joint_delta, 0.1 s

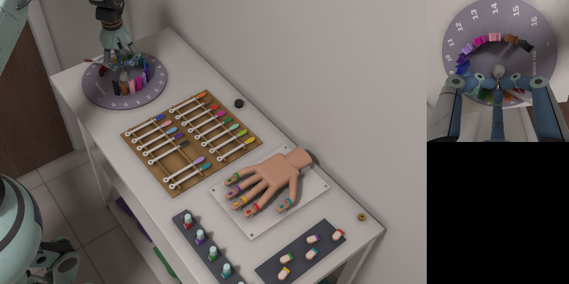R joints -32 45 84 -8 44 -101, 481 303 862, 3 -2 -100, -75 66 -3, 10, tips 0 -14 132, 11 6 133, -11 6 133. Torso joints 281. Base. Camera 78 -766 1829, 37 52 -77, 82 -57 0

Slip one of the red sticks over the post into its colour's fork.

R500506500499494501490t500502498i495498497m504499497 B500500500
